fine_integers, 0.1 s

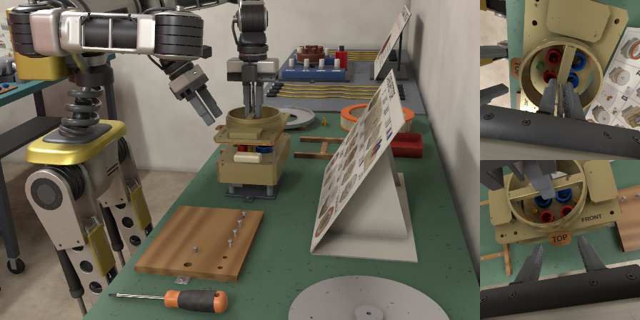R 325 12 173, 55 1 -84, 1 -100 0, 55. L 423 14 186, -1 -4 -100, 100 -1 -1, 14. Base. Camera 693 -1163 529, -24 90 -36, 97 24 -4
32469,1219,17264,-30071,-150,-8929,5461,42343,1359,18641,22117,21920,-564,1377,0,0,0

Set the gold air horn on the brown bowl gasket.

33286,1149,15763,-30126,-160,-8900,5461,42323,1379,18880,22116,21923,-549,0,-1,4,2
